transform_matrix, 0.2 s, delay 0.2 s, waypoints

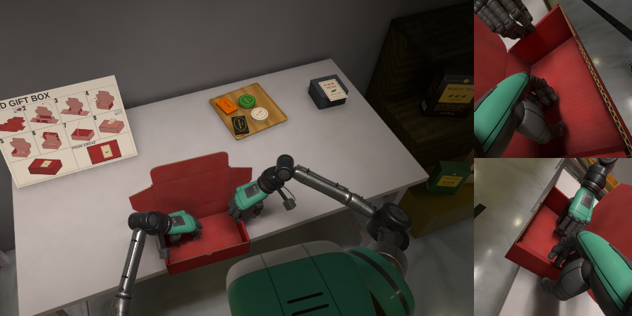R 464 -185 93, 1 2 -100, 34 94 2, 31, tips 15 24 124, 21 74 126, 5 67 124, -12 70 122, -27 71 109. L 539 -9 22, 5 -1 -100, 14 99 0, 38, tips 15 -21 124, 21 -74 125, 4 -73 125, -12 -74 122, -27 -76 109. Base. Camera -18 216 1174, 50 -37 -78, -59 -81 1
right matrix: -0.940 0.342 0.008 0.464 0.342 0.939 0.016 -0.185 -0.001 0.018 -1.000 0.093; gripper: 0.031; thumb: 0.015 0.024 0.124; index: 0.021 0.074 0.126; middle: 0.005 0.067 0.124; ring: -0.012 0.070 0.122; little: -0.027 0.071 0.109
left matrix: -0.988 0.144 0.050 0.539 0.143 0.990 -0.012 -0.009 -0.051 -0.004 -0.999 0.022; gripper: 0.038; thumb: 0.015 -0.021 0.124; index: 0.021 -0.074 0.125; middle: 0.004 -0.073 0.125; ring: -0.012 -0.074 0.122; little: -0.027 -0.076 0.109
base: 0.000 0.000 0.000

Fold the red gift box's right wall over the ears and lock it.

right matrix: -0.938 0.347 -0.007 0.473 0.347 0.938 -0.009 -0.180 0.004 -0.011 -1.000 0.113; gripper: 0.033; index: 0.021 0.070 0.125; middle: 0.004 0.072 0.127; ring: -0.012 0.069 0.121
left matrix: -0.987 0.151 0.053 0.542 0.150 0.989 -0.017 -0.004 -0.055 -0.009 -0.998 0.110; gripper: 0.012; thumb: 0.017 -0.044 0.119; index: 0.020 -0.061 0.123; middle: 0.004 -0.066 0.124; ring: -0.012 -0.070 0.122; little: -0.027 -0.072 0.109
